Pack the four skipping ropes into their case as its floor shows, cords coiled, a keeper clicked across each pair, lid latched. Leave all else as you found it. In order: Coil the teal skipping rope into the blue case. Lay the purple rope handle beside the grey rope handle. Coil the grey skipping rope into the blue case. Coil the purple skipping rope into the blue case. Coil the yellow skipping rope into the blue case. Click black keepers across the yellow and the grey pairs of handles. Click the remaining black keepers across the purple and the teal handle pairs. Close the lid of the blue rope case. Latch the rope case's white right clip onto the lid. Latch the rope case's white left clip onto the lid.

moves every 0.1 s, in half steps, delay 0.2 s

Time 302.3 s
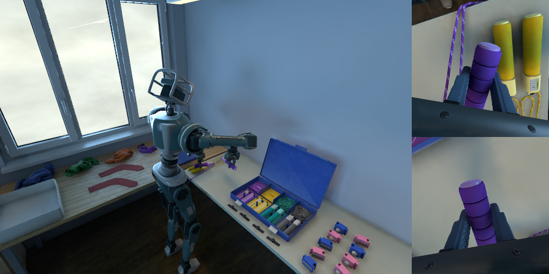C526 R545732583500600510407503463030e561643513 L486746616506600500486500599030e447659673

R481458483509564507500 L502406566502506488500
R481452485511560504500 L505402560502504488500
R480436487514546502500 L506398550502502486500
R480418487518534499500e488470451 L508394541501502482500e425440512
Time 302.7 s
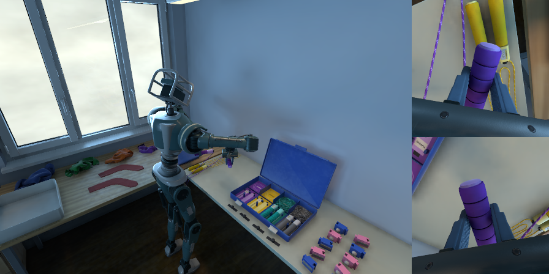C526 R541723579503599517400501509030e561641504 L486725630515599502490500599030e431644681

R484402490518522497500e488462451 L507388533503500477500e428444505
R487392496519514495500e485462454 L508386525503500477500e433454500
R490390498519512495500e483466456 L508388523503500479500e433462498
R490394498519512495500e484468460 L507392521501500480500e436468494
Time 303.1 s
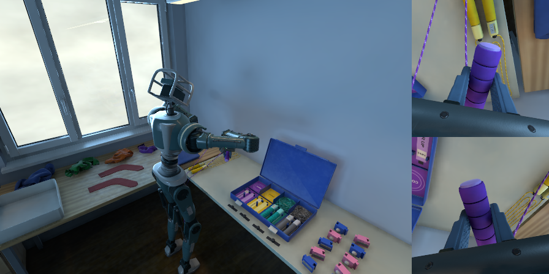C526 R537702577509595529404500528030e558634493 L488701638530595503490500600030e415632683

R492418499516508496500 L506414515502500484500e451476495
R494444501510506497500 L504440512500500490500
R498472500 L503470508501500494500
R500492502502500500500
